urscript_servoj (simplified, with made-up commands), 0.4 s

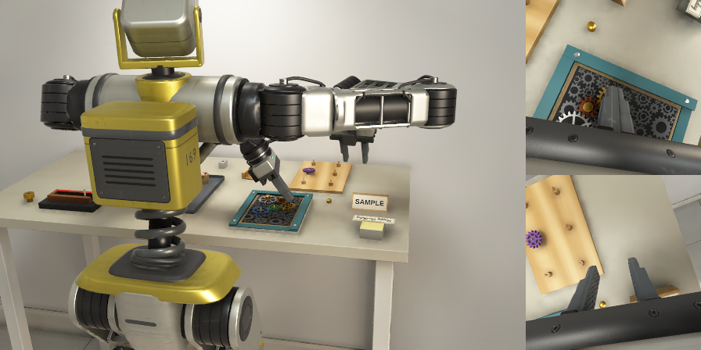R joints 84 63 -90 108 -114 71 55, 501 -303 906, 40 -5 -91, -12 -99 0, 40. L joints 70 8 -93 98 61 -57 -164, 361 -153 841, 11 -52 -85, -98 -20 0, 0. Torso joints 384. Base. Camera -914 -450 1387, 90 26 -35, 26 -96 -3
right: servoj([1.4606, 1.1076, -1.5788, 1.8777, -1.9923, 1.2330, 0.9682])
right: rq_move(162)
left: servoj([1.2201, 0.1324, -1.6160, 1.7151, 1.0689, -0.9937, -2.8646])
left: rq_move(255)
set_torso([0.384])
set_base([0.000, 0.000, 0.0000])

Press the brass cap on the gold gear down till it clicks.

right: servoj([1.4607, 1.1119, -1.5762, 1.9196, -1.9957, 1.2547, 1.0010])
right: rq_move(192)
left: servoj([1.2504, 0.1486, -1.5967, 1.7516, 1.0896, -1.0382, -2.8244])
left: rq_move(162)
set_base([0.000, 0.000, -0.0005])
